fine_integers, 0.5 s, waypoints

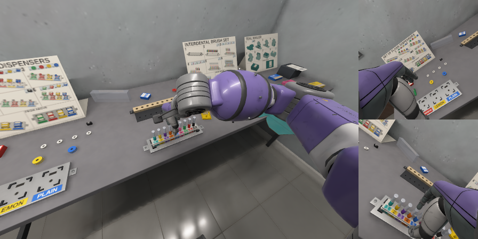R 467 -137 107, 0 0 -100, 100 0 0, 25, tips 15 19 124, 15 74 125, 6 44 74, -10 41 66. L 379 358 323, 0 0 -100, -100 0 0, 96, tips 15 12 123, 21 -106 124, 4 -106 125, -13 -107 122. Base. Head -25 45. Camera 185 -35 441, 64 -31 -70, -43 -90 0
46682,-13717,10742,-22208,-22179,36,2536,1470,1854,12404,1537,7414,12546,608,4366,7425,-974,4064,6593,37916,35836,32278,22212,-22217,12,9600,1506,1204,12307,2107,-10568,12423,401,-10621,12530,-1251,-10690,12154,0,0,0,-4446,7779

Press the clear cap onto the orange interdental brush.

46750,-13984,9472,-22364,-22137,-5,2548,1478,1846,12388,1525,7366,12544,618,4368,7417,-972,4064,6602,37907,35843,32243,22211,-22213,7,9600,1506,1204,12307,2107,-10568,12423,401,-10621,12530,-1251,-10690,12154,6,9,2,-4431,7775
